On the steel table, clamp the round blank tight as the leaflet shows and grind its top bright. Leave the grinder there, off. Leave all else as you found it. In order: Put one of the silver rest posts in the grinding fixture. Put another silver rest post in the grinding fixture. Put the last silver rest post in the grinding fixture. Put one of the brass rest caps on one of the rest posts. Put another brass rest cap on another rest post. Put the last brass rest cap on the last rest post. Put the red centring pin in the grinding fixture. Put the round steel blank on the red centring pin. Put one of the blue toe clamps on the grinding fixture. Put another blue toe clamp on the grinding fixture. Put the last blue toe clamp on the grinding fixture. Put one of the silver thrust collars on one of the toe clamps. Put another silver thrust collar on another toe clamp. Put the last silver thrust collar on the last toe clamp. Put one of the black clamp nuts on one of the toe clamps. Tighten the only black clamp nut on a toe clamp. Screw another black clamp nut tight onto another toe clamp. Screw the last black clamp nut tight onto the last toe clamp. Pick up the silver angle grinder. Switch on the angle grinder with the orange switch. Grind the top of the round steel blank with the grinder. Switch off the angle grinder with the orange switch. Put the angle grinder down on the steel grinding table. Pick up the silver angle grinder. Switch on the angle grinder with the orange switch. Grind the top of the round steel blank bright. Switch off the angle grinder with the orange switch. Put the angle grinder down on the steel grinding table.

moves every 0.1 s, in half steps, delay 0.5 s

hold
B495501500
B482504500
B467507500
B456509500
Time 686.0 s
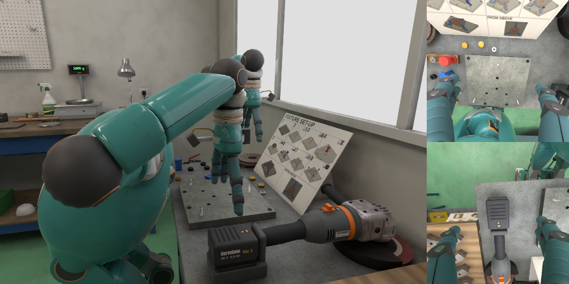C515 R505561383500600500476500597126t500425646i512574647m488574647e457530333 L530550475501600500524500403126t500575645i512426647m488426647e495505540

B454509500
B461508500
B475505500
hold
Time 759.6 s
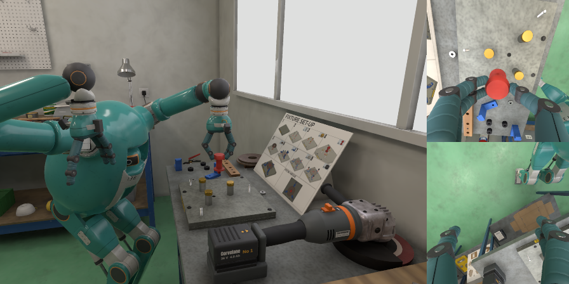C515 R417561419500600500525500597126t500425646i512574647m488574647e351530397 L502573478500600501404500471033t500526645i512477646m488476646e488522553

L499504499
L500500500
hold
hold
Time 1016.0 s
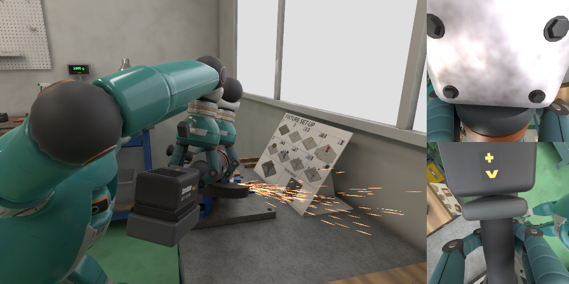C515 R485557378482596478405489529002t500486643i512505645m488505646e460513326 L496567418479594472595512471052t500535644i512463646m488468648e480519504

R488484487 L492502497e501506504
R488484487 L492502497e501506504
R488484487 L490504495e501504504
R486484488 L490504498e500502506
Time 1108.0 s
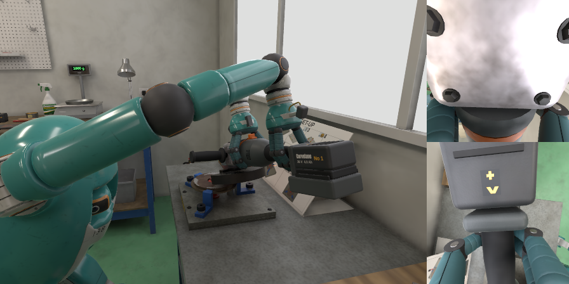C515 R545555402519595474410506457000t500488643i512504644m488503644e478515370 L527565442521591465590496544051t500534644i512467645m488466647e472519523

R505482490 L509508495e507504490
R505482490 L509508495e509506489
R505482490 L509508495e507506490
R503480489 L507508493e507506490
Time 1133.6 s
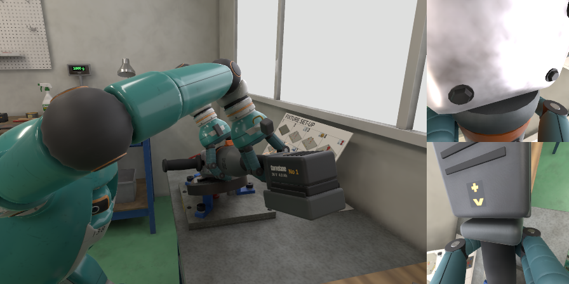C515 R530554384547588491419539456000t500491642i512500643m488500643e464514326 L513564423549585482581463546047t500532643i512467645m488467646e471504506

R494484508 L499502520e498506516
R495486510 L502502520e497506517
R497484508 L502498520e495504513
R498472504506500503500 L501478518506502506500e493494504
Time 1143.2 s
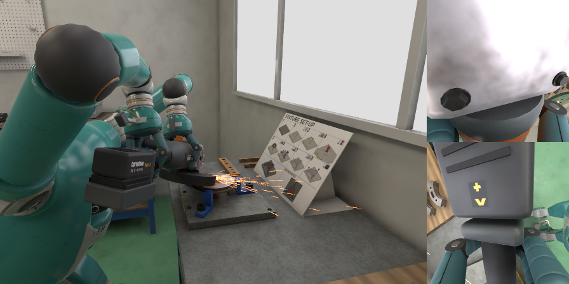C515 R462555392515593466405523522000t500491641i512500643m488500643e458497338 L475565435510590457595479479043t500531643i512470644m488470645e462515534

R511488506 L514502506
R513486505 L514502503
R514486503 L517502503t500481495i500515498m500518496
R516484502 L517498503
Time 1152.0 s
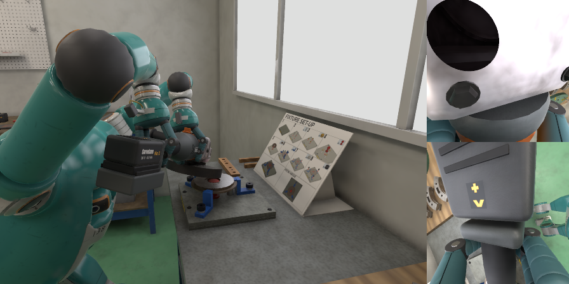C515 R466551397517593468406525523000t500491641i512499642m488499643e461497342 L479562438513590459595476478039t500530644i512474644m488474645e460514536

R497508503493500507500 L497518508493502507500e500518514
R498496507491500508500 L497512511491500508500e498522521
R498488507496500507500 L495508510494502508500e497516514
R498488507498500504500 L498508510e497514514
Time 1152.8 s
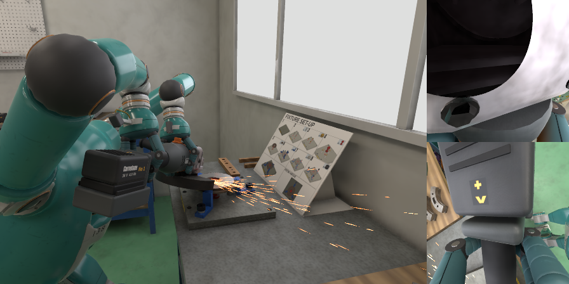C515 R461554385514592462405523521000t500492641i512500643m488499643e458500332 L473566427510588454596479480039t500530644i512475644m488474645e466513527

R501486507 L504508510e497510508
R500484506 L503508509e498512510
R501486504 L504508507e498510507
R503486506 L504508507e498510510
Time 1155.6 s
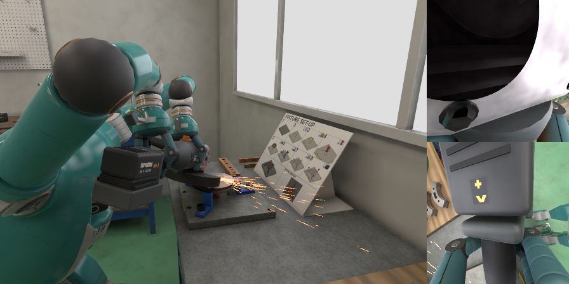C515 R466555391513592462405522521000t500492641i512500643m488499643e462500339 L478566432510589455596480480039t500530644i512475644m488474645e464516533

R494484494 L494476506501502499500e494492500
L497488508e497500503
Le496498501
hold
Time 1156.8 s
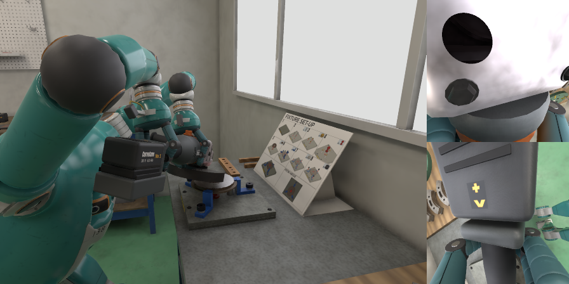C515 R468550391517593467406525522000t500492641i512499642m488500643e460500336 L481562432513590458595477479039t500530644i512474644m488474645e464513530

R513466482 L514462492
R520458478 L520454486
R522452477 L524450485
R522454477e484496480 L523452486
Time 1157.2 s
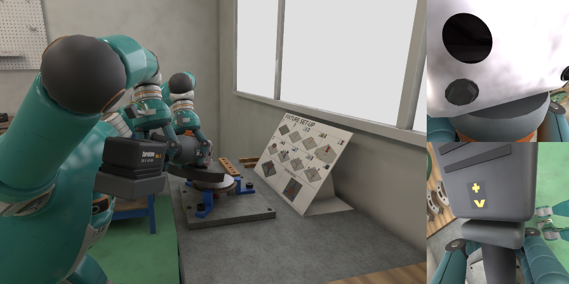C515 R468550391517593467406525522000t500492641i512499642m488500643e460500336 L481562432513590458595477479039t500530644i512474644m488474645e464513530

R516462482e482492484 L517460492
R507472487e483490488 L509468497
Re489494491 L503478503
R497486497
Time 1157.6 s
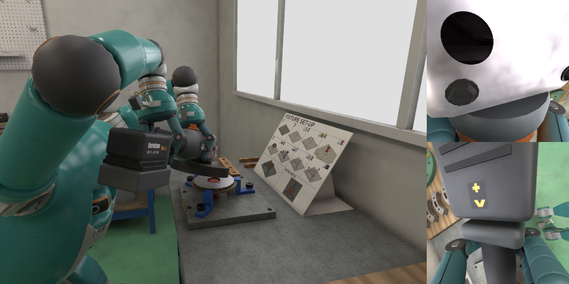C515 R473544387517593467406525522000t500492641i512499642m488500643e458500333 L486555428513590458595477479039t500530644i512474644m488474645e466511526

hold
hold
hold
hold
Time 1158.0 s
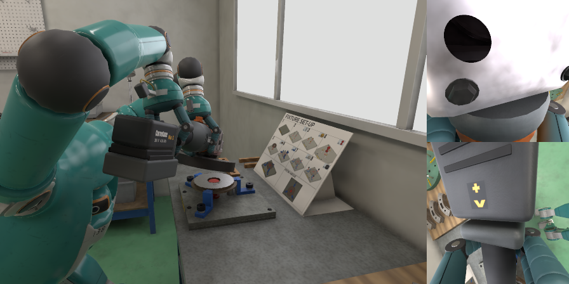C515 R476539385517593467406525522000t500492641i512499642m488500643e456499332 L489551426513590459595477479039t500530644i512474644m488474645e467510522

hold
hold
hold
R495514489 L496508498
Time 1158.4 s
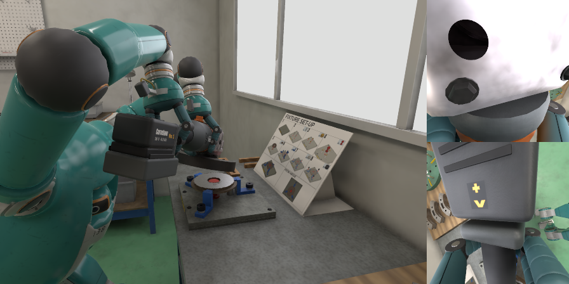C515 R476539385517593466406525522000t500492641i512499642m488500643e456498332 L489551426513590458595477479039t500530644i512474644m488474645e467510522

R495536480 L496532490e509506492
R496546473 L496544484e515510486
R496542476 L498540486e515512486
R496534484501500501500 L497532494e510512493
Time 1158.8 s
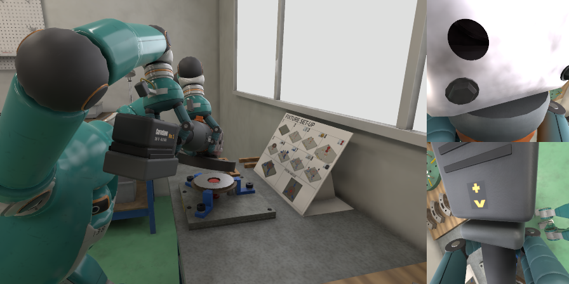C515 R476539385517593466406525522000t500492641i512499642m488500643e456498332 L489551426513590458595477479039t500530644i512474644m488474645e467510522

R496524496498500504500 L496526504497502503500e504514504
R497508503494500506500 L495516510493502507500e500516514
R497496506493500507500 L494510511491502508500e498518518
R496488501494500506500 L494508506494502506500e500512508
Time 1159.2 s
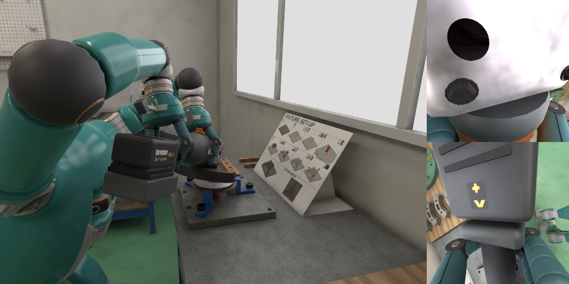C515 R476548381517593467406525522000t500492641i512499642m488500643e456502328 L489560422513590458595477479039t500530644i512474644m488474645e470512521

R494486494 L496508498e504510502
R492486491500500503500 L496508496e506510497
R493486493 L496508496e504506496
R492484494 L494508497e503506500
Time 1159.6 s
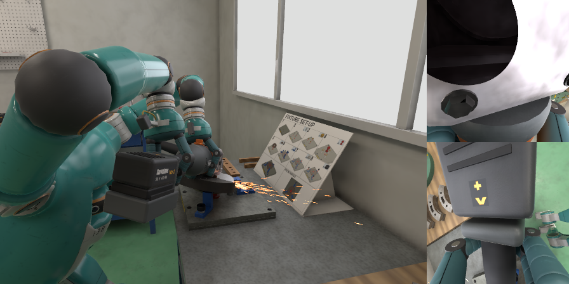C515 R476554381515592463405524522000t500492641i512500642m488500643e458504327 L489566422511589455595478479039t500530644i512474644m488474645e471515521

R492484494 L494508497e503506500
R492484494 L494508497e503506500
R492484494 L496508498e503506497
R493484496 L496508498e504508499
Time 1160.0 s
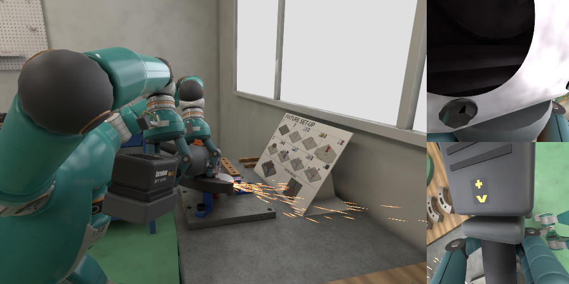C515 R475555380513592462405522521000t500492641i512500643m488499643e458504328 L488566421510589455596479480039t500530644i512475644m488474645e471516521

R493486496 L496508498e504508499
R492486494 L494508497e503506500
R492486494 L494508497e503506497
R492484494 L494508497e503506500
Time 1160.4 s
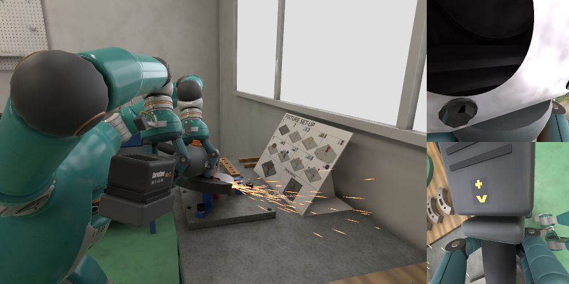C515 R474555378513592462405523521000t500492641i512500643m488499643e457505327 L486566420510589455596479480039t500530644i512475644m488474645e472515520

R492484494 L494508497e504508499
R492484494 L494508497e504508499
R492486494 L496508498e503506497
R493486496 L496508498e503506500
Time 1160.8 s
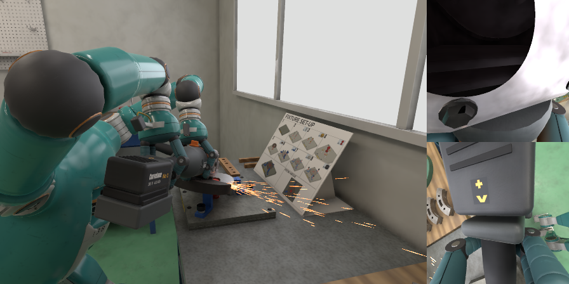C515 R473555377513592462405523521000t500492641i512500643m488499643e456505326 L485566418510589455596479480039t500530644i512475644m488474645e472515519

R493484496 L494508497e504508499
R492484494 L493508498e504510499
R490486495 L493508498e503506500
R490486495 L493508498e503506500
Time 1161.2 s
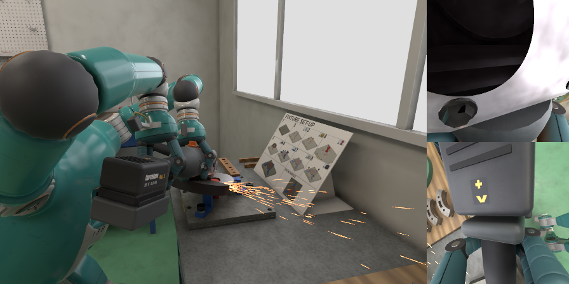C515 R472555376513592462405523521000t500492641i512500643m488499643e455505324 L484566417510589455596479480039t500530644i512475644m488474645e472514518

R492486494 L496508498e503506497
R493486496 L496508498e503506497
R492484494 L496508498e503506497
R492484494 L493508498e504510499
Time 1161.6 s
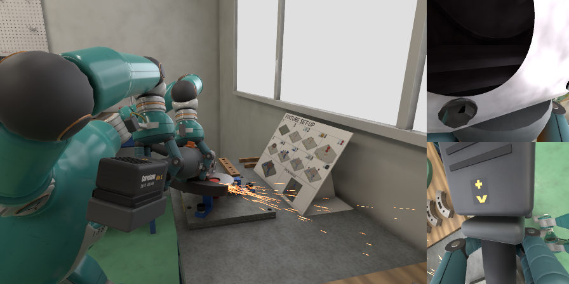C515 R470555375514592462405523521000t500492641i512500643m488499643e454505323 L483566416510589455596479480039t500530644i512475644m488474645e473514517

R490486495 L493508498e504510499
R492486497 L496508498e503506500
R493482496501500501500 L496504498499504501500e501502499
R494472494506500497500 L497482500504504499500e497488489
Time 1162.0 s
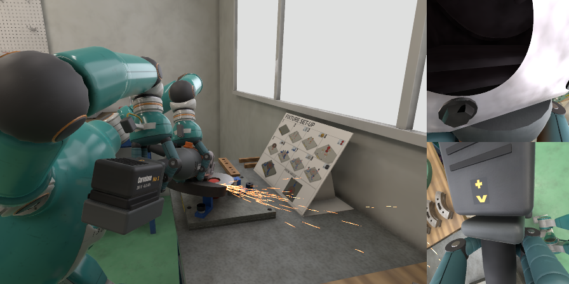C515 R469555374513592462405523521000t500492641i512500643m488499643e453505322 L482566415510589455596479480039t500530644i512475644m488474645e473513516

R494458494510500493500 L501460501509504495500e492476483
R497446497509502495500 L504442507506504494500e487476495
R498442504 L502434514e484480507
R501438510e490480510 L504434518e486482511
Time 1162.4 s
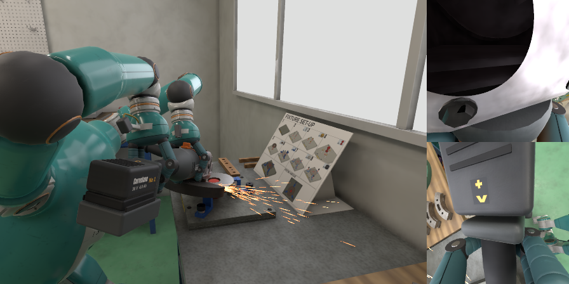C515 R468554373514592463405523521000t500492641i512500643m488500643e452505320 L481566414510589455596479480039t500530644i512475644m488474645e473512515

R503442509e483474511 L504440518e487486510
R500460503e484480504 L501458513e491492505
Re492494497 Le496496504
L498488507
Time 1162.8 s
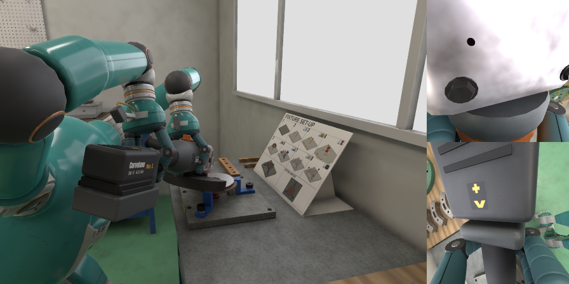C515 R468547372517593467406525523000t500492641i512499642m488500643e449504318 L482559413512590459595477478039t500530644i512474644m488474645e472509512

hold
L497486508
hold
hold
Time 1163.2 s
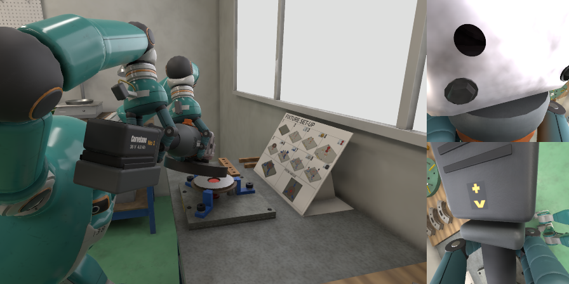C515 R469539374517593467406525523000t500492641i512499642m488500643e447499321 L482551415512590458595477478039t500530644i512474644m488474645e470506513

hold
hold
hold
hold
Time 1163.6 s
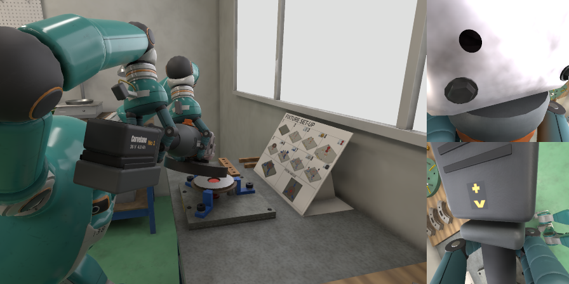C515 R469539374517593467406525523000t500492641i512499642m488500643e447499321 L483551415512590458595477478039t500530644i512474644m488474645e470506513

hold
hold
hold
hold
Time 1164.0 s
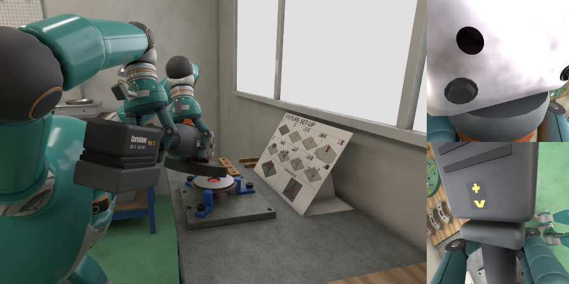C515 R469539374517593467406525523000t500492641i512499642m488500643e447499321 L483551415512590458595477478039t500530644i512474644m488474645e470506513

hold
hold
hold
hold
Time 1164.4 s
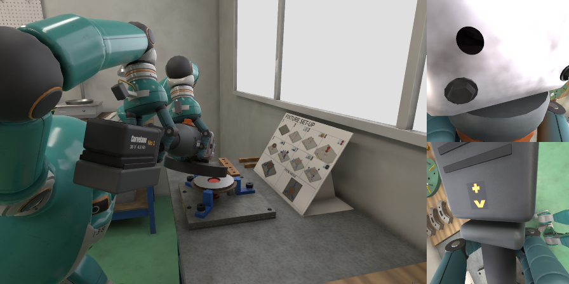C515 R469539374517593467406525523000t500492641i512499642m488500643e447499321 L483551415512590458595477478039t500530644i512474644m488474645e470506513

hold
hold
hold
hold
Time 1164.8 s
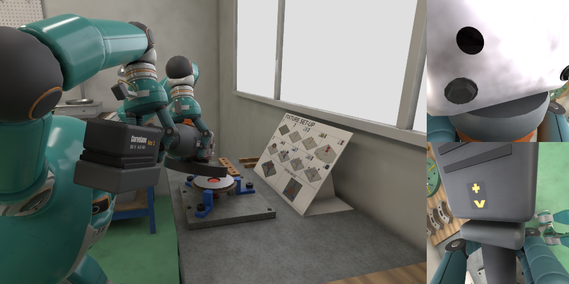C515 R469539374517593467406525523000t500492641i512499642m488500643e447499321 L483551415512590458595477478039t500530644i512474644m488474645e470506513

hold
hold
hold
hold
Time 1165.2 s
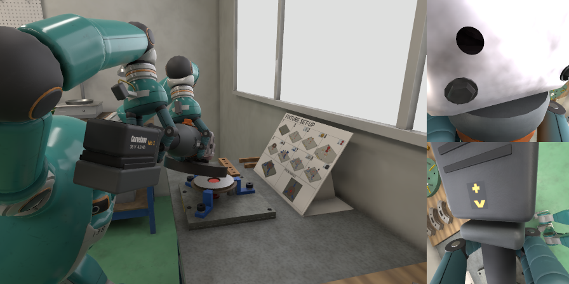C515 R469539374517593467406525523000t500492641i512499642m488500643e447499321 L483551415512590458595477478039t500530644i512474644m488474645e470506513

R493492501503504500500 L501488510501506499500
R488494508503510497500 L507488513503512497500
R481498521504520496500 L515488519503522494500
R477502531506528494500 L521490525504530493500
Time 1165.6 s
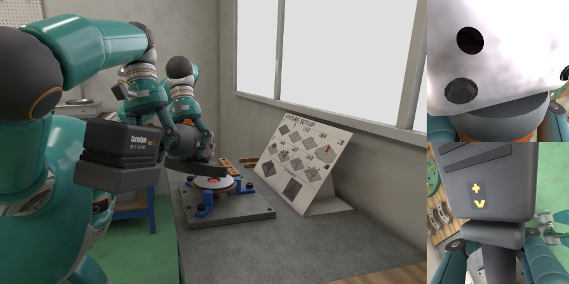C515 R469539374517593467406525523000t500492641i512499642m488500643e447499321 L483551415512590458595477478039t500530644i512474644m488474645e470506513

R476506542506532492500 L525490529506534492500
R477508549506532492500 L526490530505534490500
R477510555507534490500e523486544 L527490532505536490500
R480510560507534490500e524488549 L527490535506536492500
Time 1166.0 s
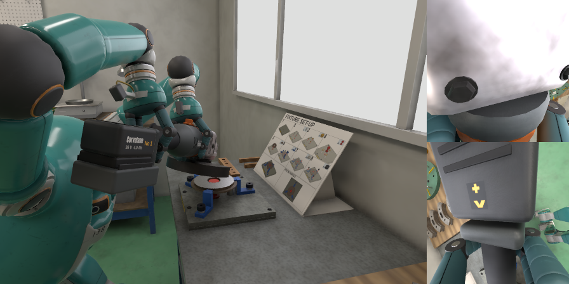C515 R468540375517593466408527528000t500492641i512499642m488500643e447499322 L484551416512590459593476473039t500530644i512474644m488474645e470507513

R484512567509534492500e518480557 L529490536506536492500e501514513
R488512572509534492500e514476564 L530492538506536492500e501514513
R492512576507534490500e511478570 L532490539505536490500e501514513
R496514581507534490500e511482575 L532492539505534490500e500514511
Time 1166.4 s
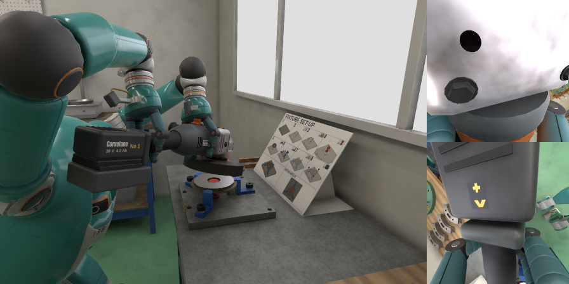C515 R464543385514593465419531550000t500492641i512499642m488500643e450494330 L490552421508591459582471451039t500530644i512474644m488474645e472512516

R501514585507534490500e509486579 L531492542506534492500e501512510
R506514588507532490500e508490581 L534490542507534490500e501510507
R510514589507532490500e506496582 L534490542507534490500e501510504
R512512585509530492500e504500576 L533490540506530492500e501508504
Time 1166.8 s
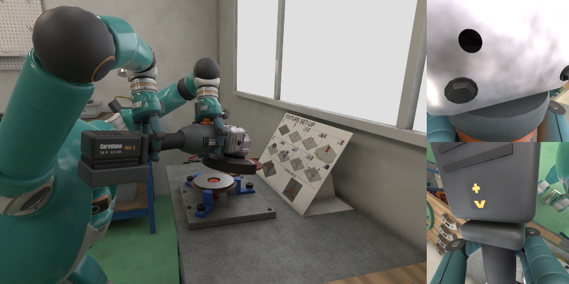C515 R462547399512593465437534570000t500492641i512499642m488500643e455491343 L496553428503592461564468431039t500530644i512474644m488474645e472516520

R510508565507522493500e501500557 L523490530504522493500e501504501
R507502543506514494500e499500534 L515488519504514496500e501500499
R502496520e498500513 L505486509503508497500e500496497
Re497498500 Le499494496
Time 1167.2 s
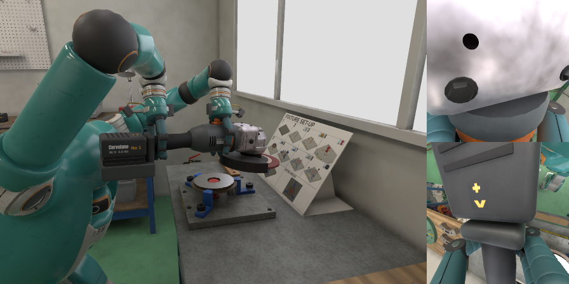C515 R463552417509593465459536584000t500492641i512499642m488500643e457488361 L504554437500593463542466416039t500530644i512474644m488474645e473520522

hold
hold
R496492501
hold
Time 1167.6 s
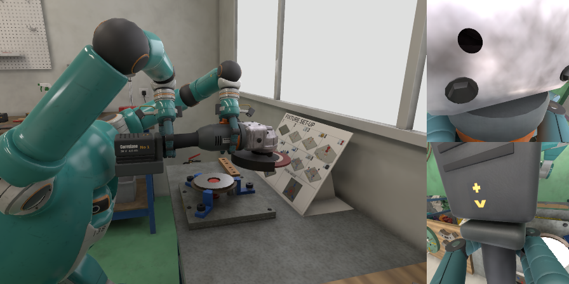C515 R466555430508594466474535590000t500492641i512499642m488500643e458488375 L510555443499594465528467410039t500530644i512474644m488474645e473523524

hold
B503497499
B507492497
B513485495
